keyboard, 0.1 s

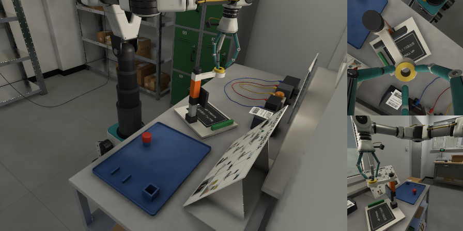R 233 370 970, -1 100 2, 51 -1 86, 47, tips 0 -30 199, 26 15 199, -25 15 199. Base. Camera 1407, 3 56 82, 100 -6 0

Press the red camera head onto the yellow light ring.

> a14 r14 s10 z9
